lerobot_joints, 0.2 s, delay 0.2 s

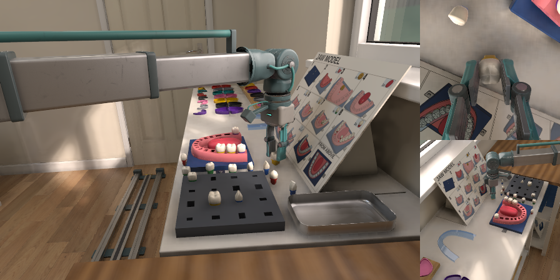R joints 62 88 187 186 0 -88 -5, 434 -738 36, 0 0 -100, 84 54 0, 24. Torso joints 610. Base. Camera -227 -573 338, 93 1 -36, -1 -100 -6
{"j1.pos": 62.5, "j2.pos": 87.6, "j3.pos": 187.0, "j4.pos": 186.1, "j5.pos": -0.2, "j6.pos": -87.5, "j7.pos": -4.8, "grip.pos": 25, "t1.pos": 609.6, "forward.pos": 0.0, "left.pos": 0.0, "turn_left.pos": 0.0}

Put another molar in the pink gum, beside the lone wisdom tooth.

{"j1.pos": 62.0, "j2.pos": 89.3, "j3.pos": 186.2, "j4.pos": 185.3, "j5.pos": -0.2, "j6.pos": -89.3, "j7.pos": -3.4, "grip.pos": 0, "t1.pos": 609.7, "forward.pos": 0.0, "left.pos": 0.0, "turn_left.pos": 0.0}
